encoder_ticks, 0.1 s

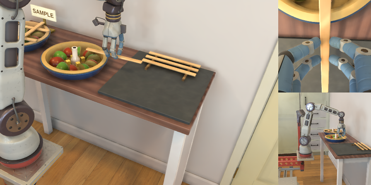R joints 22 5 103 -1 71 -26, 738 -172 107, 1 -2 -100, 100 7 1, 14, tips 18 -14 147, 18 16 147, -18 15 147, -18 -15 146. Torso joints 199. Base. Camera -177 -669 683, 75 30 -60, 42 -91 7
2299,2107,3221,2041,2853,1753,14,18,-14,147,18,16,147,-18,15,147,-18,-15,146,199,0,0,2048

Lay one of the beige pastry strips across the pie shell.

2245,2053,3272,2045,2860,1777,0,19,-10,146,19,10,145,-17,11,145,-17,-12,145,199,0,0,2048
